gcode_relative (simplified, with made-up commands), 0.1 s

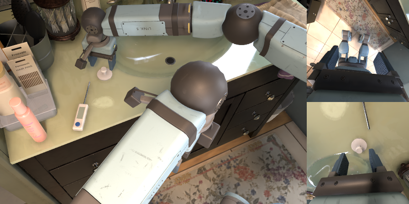R 829 -196 1008, -1 0 -100, 95 32 -1, 56. L 433 15 1234, 0 0 -100, 0 -100 0, 94. Camera 374 237 1709, 27 -47 -84, -84 -54 3

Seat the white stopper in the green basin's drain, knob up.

G4 P0
